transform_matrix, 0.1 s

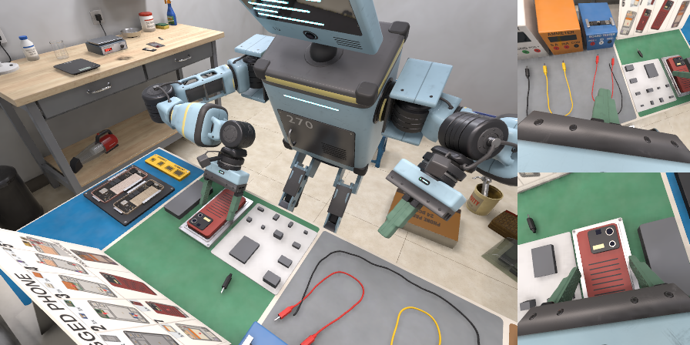R 488 -95 888, 50 -1 -87, -2 -100 0, 87. L 457 305 1042, 58 -27 -77, -44 -90 -1, 0. Base. Camera 861 299 1452, -63 -44 -64, -57 82 0
right matrix: 0.865 -0.023 0.500 0.488 -0.018 -1.000 -0.014 -0.095 0.501 0.003 -0.866 0.888; gripper: 0.087
left matrix: 0.691 -0.435 0.577 0.457 -0.338 -0.900 -0.274 0.305 0.638 -0.006 -0.770 1.042; gripper: 0.000
base: 0.000 0.000 0.000

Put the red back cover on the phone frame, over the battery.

right matrix: 0.866 -0.020 0.499 0.489 -0.016 -1.000 -0.012 -0.096 0.499 0.003 -0.866 0.889; gripper: 0.092
left matrix: 0.692 -0.435 0.577 0.457 -0.338 -0.900 -0.274 0.305 0.638 -0.006 -0.770 1.042
